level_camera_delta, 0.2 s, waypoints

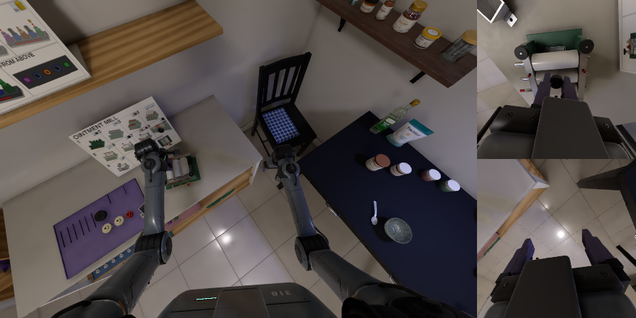R 189 823 264, 0 100 0, 100 0 6, 94. L -359 776 262, 0 100 0, -3 0 100, 24. Base. Camera 920, 0 93 36, 100 0 0

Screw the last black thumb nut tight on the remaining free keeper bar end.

R500500500 L536499545500467500476 B500500500
